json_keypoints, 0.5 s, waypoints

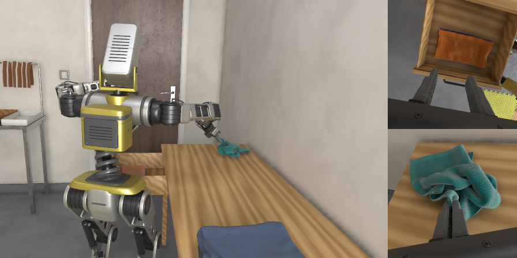R 663 -396 859, 46 -54 -71, -76 -64 0, 3. L 479 151 997, 5 -16 -99, -95 -31 0, 45. Base. Camera -1111 -507 1363, 96 15 -24, 17 -98 5
{"right": {"points": [608.5, -331.3, 943.7, 672.1, -388.7, 858.9, 654.6, -403.5, 858.9]}, "left": {"points": [473.2, 169.9, 1114.9, 448.5, 140.3, 996.7, 510.2, 160.7, 996.6]}, "base": [0.0, 0.0, 0.000]}

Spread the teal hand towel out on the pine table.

{"right": {"points": [599.9, -329.4, 972.2, 664.5, -384.2, 886.6, 648.4, -396.8, 885.0]}, "left": {"points": [467.6, 175.1, 1119.6, 449.2, 141.7, 1002.4, 502.4, 159.3, 1002.5]}}
